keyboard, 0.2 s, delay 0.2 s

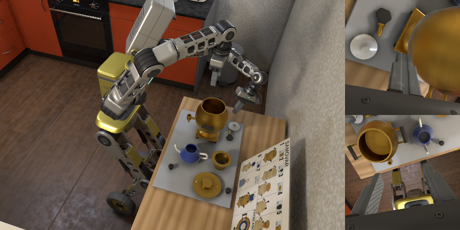R 207 734 903, 0 100 0, -38 0 -93, 58. L 364 1036 1017, -40 90 -18, -91 -40 -1, 0. Base. Camera 1202, 3 73 69, 100 -5 0

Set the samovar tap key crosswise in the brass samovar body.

L> d3 f8 s3 i1 e1 z16
